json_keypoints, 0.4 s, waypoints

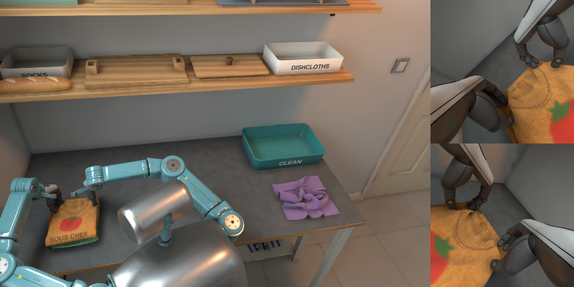R 627 99 867, -11 6 -99, 99 -11 -12, 30, tips 15 25 124, 21 69 125, 4 69 125. L 675 231 867, -16 -1 -99, -84 52 13, 29, tips 15 -25 125, 21 -69 125, 4 -69 125. Base. Camera -342 264 1950, 59 -49 -64, -59 -80 7
{"right": {"points": [640.5, 91.5, 986.4, 602.5, 101.8, 870.4, 651.6, 96.5, 864.5], "thumb": [14.8, 24.5, 124.3], "index": [20.8, 69.0, 125.1], "middle": [4.0, 69.5, 124.9]}, "left": {"points": [693.9, 232.2, 985.4, 654.6, 243.9, 870.0, 695.8, 218.2, 863.8], "thumb": [15.0, -24.9, 124.5], "index": [20.8, -68.5, 125.1], "middle": [3.9, -69.2, 125.5]}, "base": [0.0, 0.0, 0.000]}

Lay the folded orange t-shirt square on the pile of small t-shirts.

{"right": {"points": [639.6, 91.5, 985.4, 602.9, 101.7, 869.3, 649.1, 96.7, 863.7], "thumb": [14.8, 26.5, 124.3], "index": [20.8, 67.0, 125.1], "middle": [4.0, 67.5, 124.9]}, "left": {"points": [693.8, 233.1, 984.5, 656.3, 243.5, 868.8, 693.7, 220.2, 863.2], "thumb": [15.0, -28.9, 124.5], "index": [20.8, -66.5, 125.1], "middle": [3.9, -66.2, 125.5]}, "base": [0.0, -0.1, 0.000]}
